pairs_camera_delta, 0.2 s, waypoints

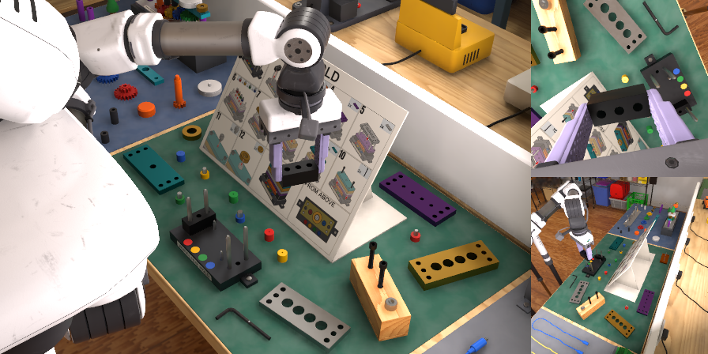R 50 -15 1158, 0 77 64, -95 20 -24, 58. Base. Camera 1861, 0 -77 -64

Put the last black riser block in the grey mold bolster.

position x=-37 y=+23 z=+29 rotation rx=+0.0 ry=-5.4 rz=-4.5 grip=-10 | base forward=+0 left=+0 turn_left=+0.0
